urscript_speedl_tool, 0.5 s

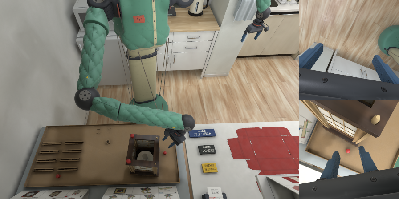R 73 936 341, -42 89 -16, -58 -13 80, 42. L 778 829 1158, 0 100 0, -97 0 -24, 110. Base. Camera 1146, -3 82 57, 100 3 0

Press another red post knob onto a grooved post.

speedl(in_tool([-0.107, -0.030, 0.223, -0.05, 0.29, 0.48]), a=5) # right
rq_move(157) # right
speedl(in_tool([0.000, -0.001, 0.001, 0.00, 0.00, 0.00]), a=5) # left
rq_move(0) # left
set_base([0.000, 0.000, 0.000])
